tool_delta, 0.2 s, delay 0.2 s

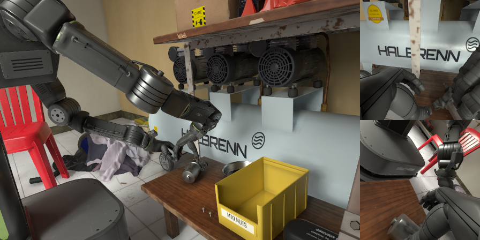R -14 381 836, 2 100 5, -92 0 39, 69, tips 13 -2 105, 18 80 105, 3 81 105, -10 81 102, -24 82 89. L -61 412 927, 60 76 -26, -39 0 -92, 30, tips 13 -18 104, 20 -60 106, 5 -61 105, -8 -34 56, -18 -33 50. Camera 727, -3 26 97, 99 11 0

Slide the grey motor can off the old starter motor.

R500500499t500500500i500500500m500501500r500500500l500500500 L500500499500500500501t500500500i500500500m500500500r500500500l500500500
